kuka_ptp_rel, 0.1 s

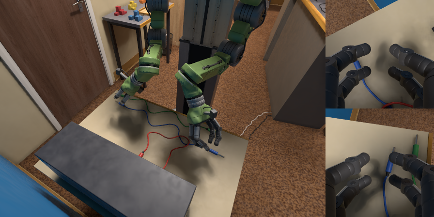R joints -24 -14 32 85 88 137 -50, 435 -210 91, 13 -62 -77, -98 -20 0, 25, tips 18 -21 146, 18 20 146, -18 21 147, -18 -21 146. L joints -14 -20 41 83 108 108 -57, 502 246 109, 35 53 -77, 84 -54 1, 25, tips 18 20 147, 18 -20 147, -18 -20 146, -18 21 147. Torso joints 800. Base. Camera 877 272 662, -59 -34 -73, -48 88 -2

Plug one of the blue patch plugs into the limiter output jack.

R: PTP_REL {A1 0.64, A2 0.52, A3 -0.84, A4 -0.88, A5 0.15, A6 0.14, A7 1.60}
R: GRIP(24.9)
L: PTP_REL {A1 -0.16, A2 1.07, A3 -0.26, A4 -1.92, A5 -2.85, A6 3.67, A7 2.73}
L: GRIP(24.8)
